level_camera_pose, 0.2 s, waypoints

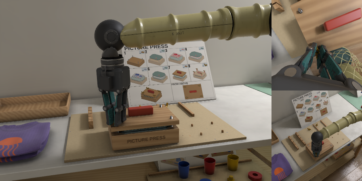R -67 267 706, 1 100 -1, 89 -1 -46, 13. Base. Camera 376, -1 26 97, 100 4 0
R483567427501600499589499454013 B500500500

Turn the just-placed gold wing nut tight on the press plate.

R483567427500600499589499455032
